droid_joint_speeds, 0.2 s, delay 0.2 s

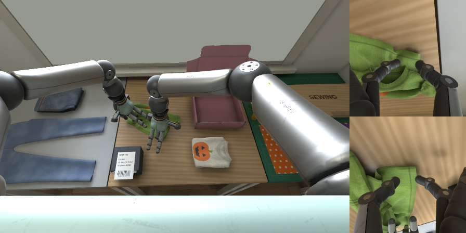R joints 77 -3 -110 70 -67 -3 5, 480 65 42, -5 2 -100, -94 35 5, 28, tips 0 -24 145, 23 100 131, 0 22 147, -23 101 130. L joints 77 35 -105 78 -65 -3 24, 560 235 48, -2 -4 -100, 32 95 -5, 27, tips 0 24 145, 23 -103 129, 0 -21 147, -23 -103 129. Torso joints 796. Base. Head 0 57. Camera 126 2 748, 54 0 -84, 0 -100 0

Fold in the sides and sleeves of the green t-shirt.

[-0.05, -0.02, -0.04, -0.08, 0.05, -0.01, -0.05, 0.77, 0.000, 0.000, 0.000, 0.000, 0.000, 0.000, 0.000, 0.000, 0.000, 0.000, 0.000, 0.000, -0.05, -0.03, -0.01, -0.07, 0.04, -0.01, -0.03, 0.78, 0.000, 0.000, 0.000, 0.000, 0.000, 0.000, 0.000, 0.000, 0.000, 0.000, 0.000, 0.000, 0.000, 0.000, 0.000, 0.00, 0.00, 0.00]
